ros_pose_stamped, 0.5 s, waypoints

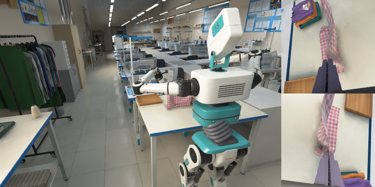R 535 -156 227, 29 33 -90, 95 -1 31, 2. L 536 158 226, 25 -56 -79, -95 0 -31, 2. Base. Camera -775 651 743, 91 -16 -37, -19 -98 -5
right_pose: {position: {x: 0.5350, y: -0.1560, z: 0.2272}, orientation: {x: -0.673, y: -0.704, z: -0.227, w: 0.010}}
right_gripper: {position: 0.0020}
left_pose: {position: {x: 0.5363, y: 0.1575, z: 0.2259}, orientation: {x: 0.633, y: -0.701, z: 0.311, w: 0.100}}
left_gripper: {position: 0.0018}
base: {forward: 0.0000, left: 0.0000, turn_left: 0.000}

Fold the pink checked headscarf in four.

right_pose: {position: {x: 0.4872, y: -0.1559, z: 0.1869}, orientation: {x: -0.674, y: -0.704, z: -0.225, w: 0.012}}
right_gripper: {position: 0.0055}
left_pose: {position: {x: 0.4881, y: 0.1575, z: 0.1854}, orientation: {x: 0.634, y: -0.702, z: 0.309, w: 0.102}}
left_gripper: {position: 0.0031}
base: {forward: 0.0000, left: 0.0000, turn_left: -0.001}
